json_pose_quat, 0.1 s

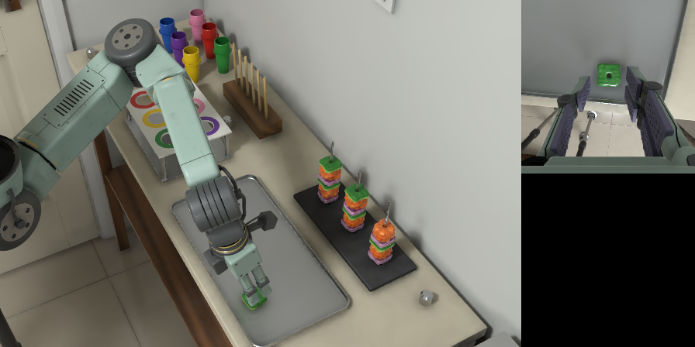R 613 -156 65, 23 7 -97, 29 -96 0, 44. Base. Camera 421 -857 1049, 21 68 -70, 95 -30 -1
{"arm": {"position": [0.613, -0.156, 0.065], "rotation": [0.019, -0.982, -0.143, -0.120], "gripper": 0.044}, "base": [0.000, 0.000, 0.000]}

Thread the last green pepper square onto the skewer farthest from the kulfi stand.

{"arm": {"position": [0.612, -0.157, 0.044], "rotation": [0.020, -0.981, -0.152, -0.120]}}
